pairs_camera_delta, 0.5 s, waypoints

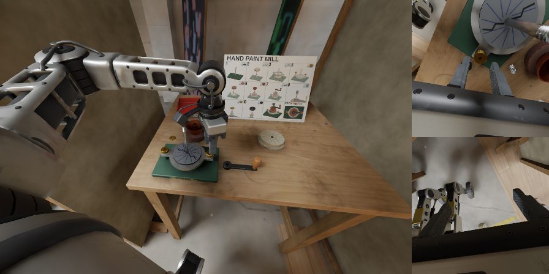R 441 215 147, 0 74 67, 91 28 -31, 110. L 13 27 438, 1 74 67, -29 -64 71, 36. Base. Head 25 42. Camera 412, 0 -74 -67

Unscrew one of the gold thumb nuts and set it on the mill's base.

R: position x=+0 y=+0 z=+0 | L: position x=+0 y=+26 z=+24 rotation rx=-0.5 ry=-0.4 rz=+0.3 | base forward=+0 left=+0 turn_left=+0.0
